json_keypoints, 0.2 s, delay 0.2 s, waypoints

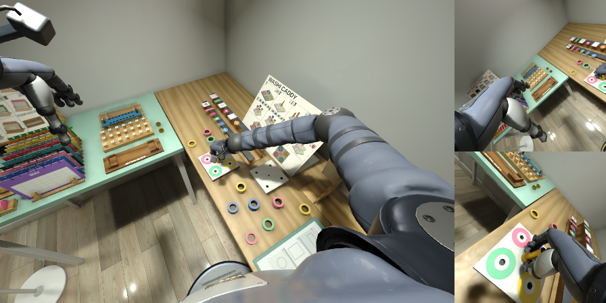R 596 -154 38, -1 0 -100, 92 38 -1, 16, tips 13 31 124, 24 62 125, 6 63 125, -10 40 62, -21 40 56. L 474 172 496, 0 0 -100, -100 0 0, 96, tips 15 12 123, 21 -106 124, 4 -106 125, -13 -107 122, -28 -104 102. Base. Head -20 52. Camera 121 -26 728, 58 -21 -79, -34 -94 0
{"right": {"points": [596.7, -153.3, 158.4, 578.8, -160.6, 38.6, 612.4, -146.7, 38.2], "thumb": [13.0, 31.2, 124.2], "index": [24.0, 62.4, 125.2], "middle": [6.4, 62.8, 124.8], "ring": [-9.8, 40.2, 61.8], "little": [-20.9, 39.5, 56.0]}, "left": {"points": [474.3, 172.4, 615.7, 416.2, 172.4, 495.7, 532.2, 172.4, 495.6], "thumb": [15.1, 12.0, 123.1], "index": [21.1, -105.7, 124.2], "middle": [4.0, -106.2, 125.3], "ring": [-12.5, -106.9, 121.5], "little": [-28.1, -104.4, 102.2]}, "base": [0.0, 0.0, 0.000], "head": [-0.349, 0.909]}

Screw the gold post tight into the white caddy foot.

{"right": {"points": [597.2, -153.9, 158.4, 586.8, -151.2, 38.4, 607.4, -157.4, 38.4], "thumb": [17.0, 48.3, 119.1], "index": [22.5, 53.4, 122.7], "middle": [5.4, 54.3, 121.8], "ring": [-9.8, 40.2, 58.9], "little": [-20.7, 40.2, 53.0]}, "left": {"points": [473.3, 173.8, 615.6, 415.3, 173.7, 495.6, 531.3, 173.8, 495.6]}, "base": [0.0, -0.1, 0.000], "head": [-0.347, 0.908]}
